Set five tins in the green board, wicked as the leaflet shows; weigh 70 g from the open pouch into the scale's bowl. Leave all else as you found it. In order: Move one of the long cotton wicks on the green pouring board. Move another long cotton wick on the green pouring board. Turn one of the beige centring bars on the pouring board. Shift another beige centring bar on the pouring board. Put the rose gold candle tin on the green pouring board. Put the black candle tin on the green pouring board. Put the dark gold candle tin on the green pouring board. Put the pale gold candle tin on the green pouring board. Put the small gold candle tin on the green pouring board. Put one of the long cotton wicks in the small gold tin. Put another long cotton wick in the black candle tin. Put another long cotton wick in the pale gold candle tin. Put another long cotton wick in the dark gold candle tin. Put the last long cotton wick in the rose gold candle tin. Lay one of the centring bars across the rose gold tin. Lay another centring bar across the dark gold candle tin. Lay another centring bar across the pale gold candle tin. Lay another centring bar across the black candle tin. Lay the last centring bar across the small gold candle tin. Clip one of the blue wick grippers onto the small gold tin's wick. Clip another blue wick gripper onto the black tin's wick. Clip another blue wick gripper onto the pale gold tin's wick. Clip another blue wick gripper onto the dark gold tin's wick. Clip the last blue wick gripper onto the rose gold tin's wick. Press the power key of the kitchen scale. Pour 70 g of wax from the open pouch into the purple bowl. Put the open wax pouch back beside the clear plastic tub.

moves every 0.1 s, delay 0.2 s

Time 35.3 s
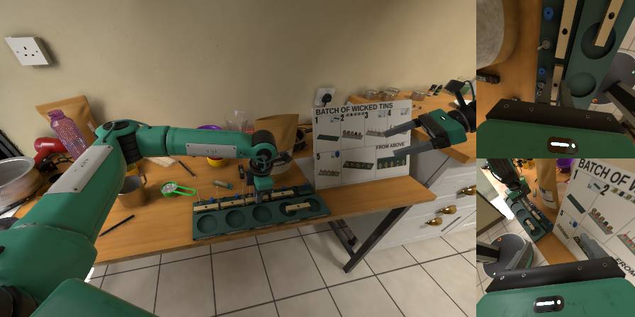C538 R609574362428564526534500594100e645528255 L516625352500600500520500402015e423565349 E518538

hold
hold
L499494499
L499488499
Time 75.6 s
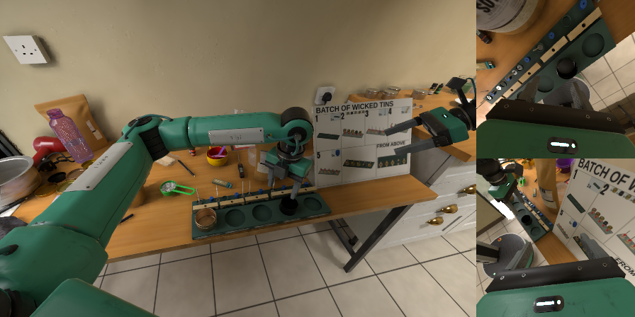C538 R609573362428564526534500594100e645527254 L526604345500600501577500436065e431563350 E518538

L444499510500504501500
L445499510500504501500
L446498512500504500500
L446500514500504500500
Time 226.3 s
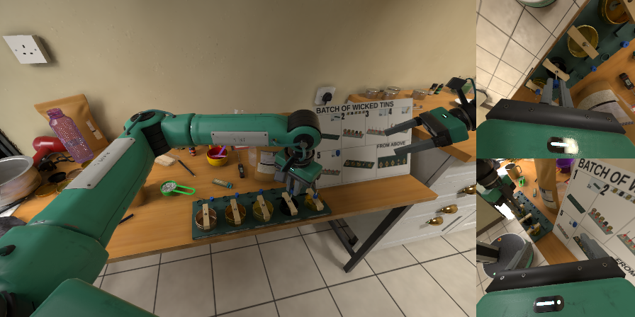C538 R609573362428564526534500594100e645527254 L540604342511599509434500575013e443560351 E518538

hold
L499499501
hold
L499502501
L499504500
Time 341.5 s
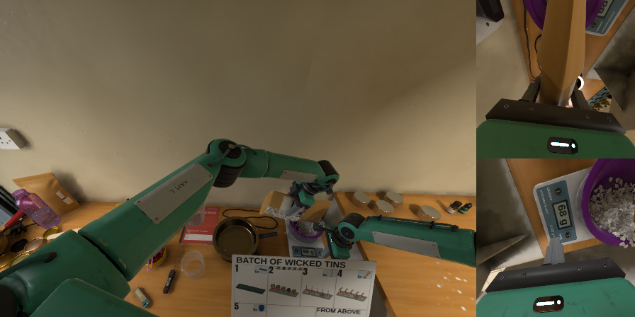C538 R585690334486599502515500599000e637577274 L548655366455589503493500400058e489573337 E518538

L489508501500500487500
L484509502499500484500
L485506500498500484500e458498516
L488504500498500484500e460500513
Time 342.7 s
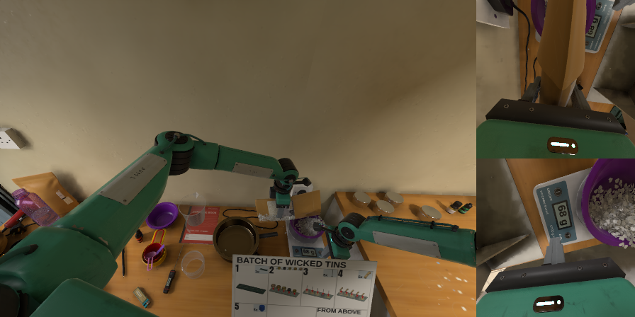C538 R585690334486599502515500599000e637577274 L541661367502600500494500400058e455574349 E518538

hold
hold
hold
hold
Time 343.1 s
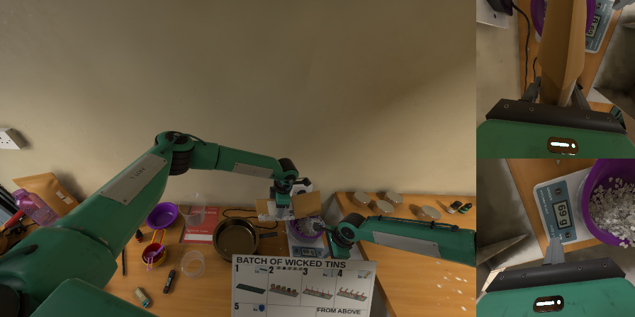C538 R585690334486599502515500599000e637577274 L541662367501600500494500400058e455574349 E518538

hold
hold
hold
hold
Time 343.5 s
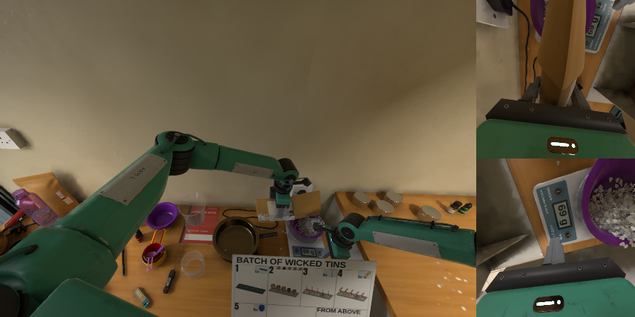C538 R585690334486599502515500599000e637577274 L541662367501600500493500400058e455574349 E518538

hold
hold
hold
hold
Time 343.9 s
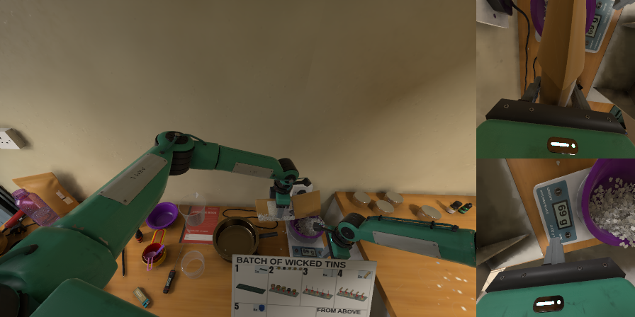C538 R585690334486599502515500599000e637577274 L541661367501600500494500400058e455573349 E518538

hold
hold
hold
hold
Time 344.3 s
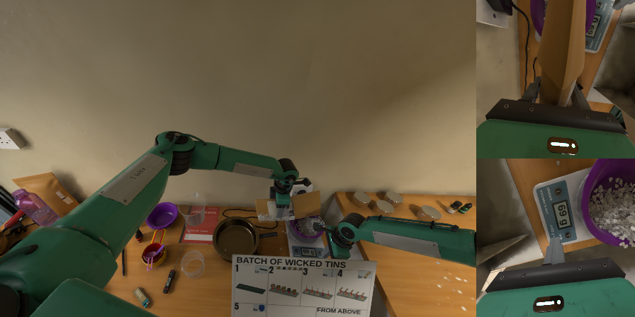C538 R585690334486599502515500599000e637577274 L541662367501600500494500400058e455574349 E518538

hold
hold
hold
hold
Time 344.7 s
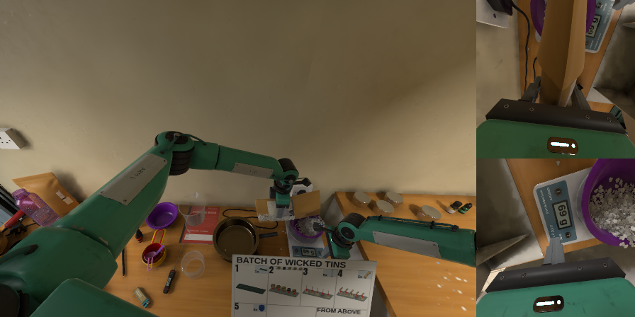C538 R585690334486599502515500599000e637577274 L541662367501600500494500400059e455574349 E518538

hold
hold
hold
hold
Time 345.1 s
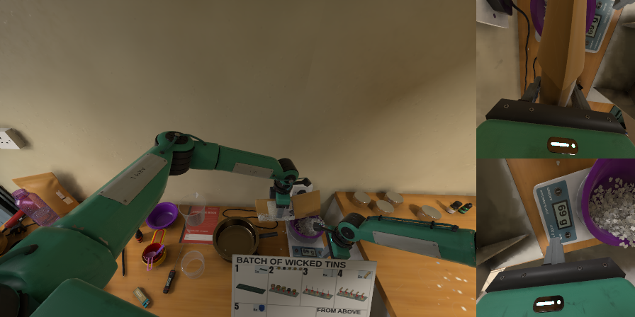C538 R585690334486599502515500599000e637577274 L541662367501600500493500400059e455574349 E518538

hold
hold
hold
hold
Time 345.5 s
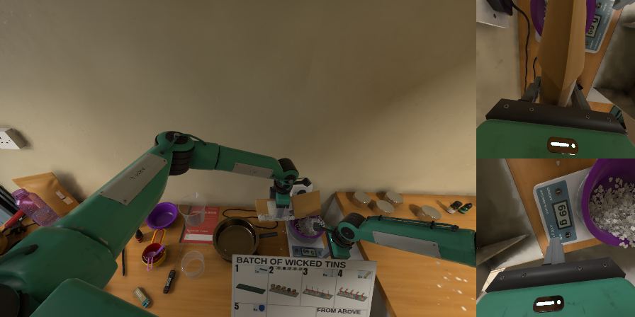C538 R585690334486599502515500599000e637577274 L541662367501600500493500400059e455574349 E518538

hold
hold
hold
hold
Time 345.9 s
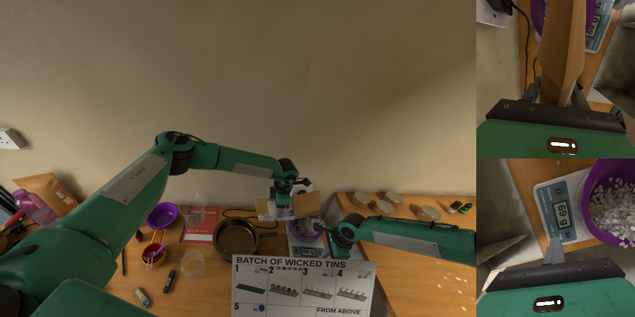C538 R585690334486599502515500599000e637577274 L541662367501600500493500400059e455574349 E518538

hold
hold
hold
hold
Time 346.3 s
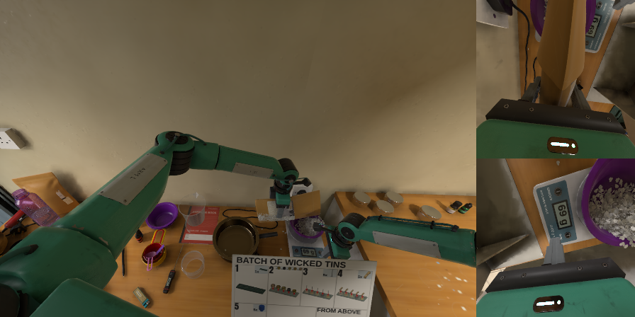C538 R585690334486599502515500599000e637577274 L541662367501600500494500400058e455574349 E518538

hold
L499498499
hold
hold
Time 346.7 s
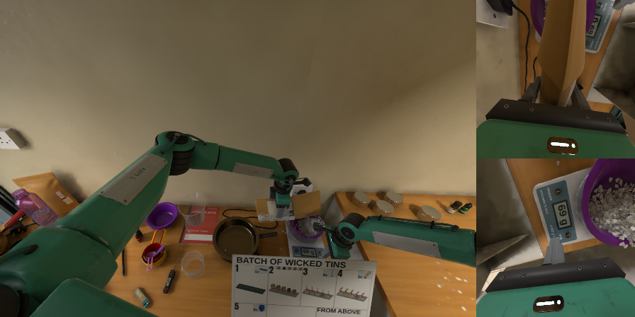C538 R585690334486599502515500599000e637577274 L541662367501600500493500400059e455574349 E518538

L499499499500500492500
L499500499499500485500
L496498499499500482500
L496494499499500482500
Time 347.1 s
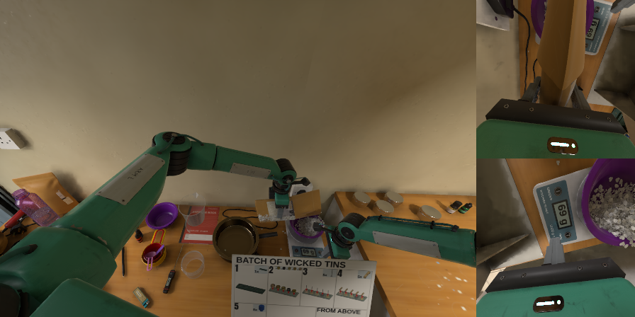C538 R585690334486599502515500599000e636577274 L541662367511599499493500400059e448575349 E518538

L499491499499500482500
L502490499498500482500
L506488500498500482500
L507488500499500483500
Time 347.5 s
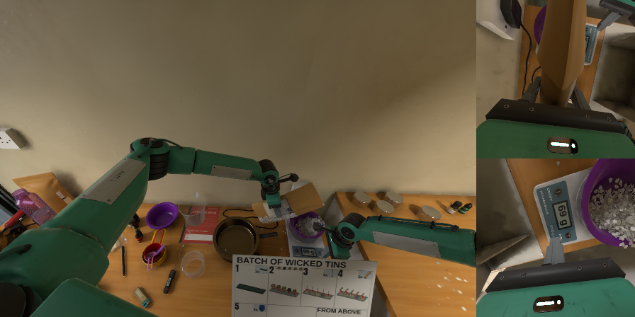C538 R585690334486599502515500599000e637577274 L541660367534594498493500400059e438578349 E518538

L508485500499500483500
L507484500499500483500
L507481499499500482500
L506482498499500482500
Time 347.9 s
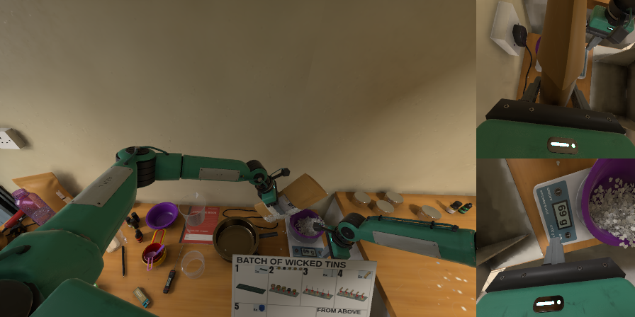C538 R585690334486599502515500599000e637577274 L545655368557582496493500400059e427584347 E518538

L506487499499500482500
L506494498499500483500
L505499499498500483500
L505501500498500482500
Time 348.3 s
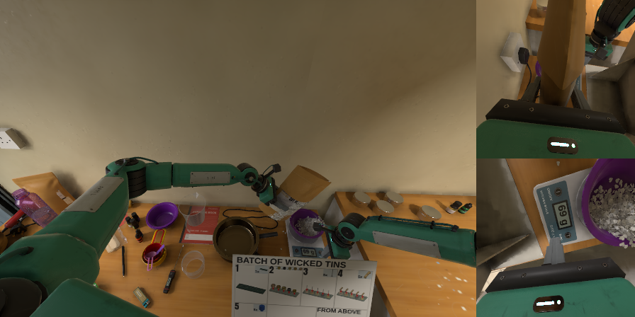C538 R585690334486599502515500599000e637577274 L548650368576564495493500400059e420592343 E518538

L505504500499500482500
L506506499499500483500
L506507498499500482500
L506509498499499482500
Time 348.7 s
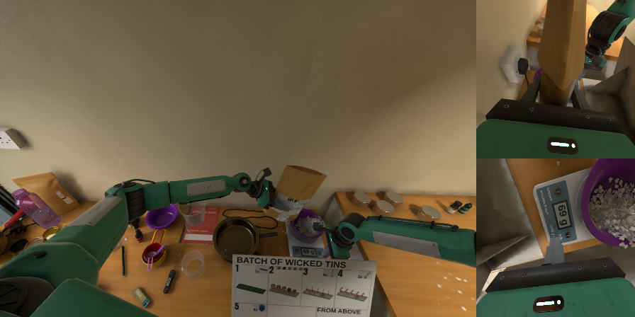C538 R585690334486599502515500599000e637577274 L550651368590543494493500400059e417608335 E518538

L506510497499499482500
L506508498499500483500
L503504498500500489500
hold
